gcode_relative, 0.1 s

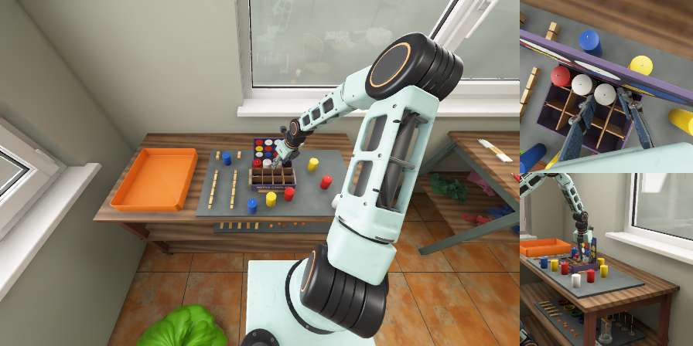R 574 38 88, 25 19 -95, 59 -81 -1, 50. Base. Head 0 52. Camera -4 135 736, 62 0 -78, 0 -100 0

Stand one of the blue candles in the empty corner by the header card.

G91 G1 X0.3 Y0.0 Z-0.6 A0.0 B0.0 C0.0 S57.5
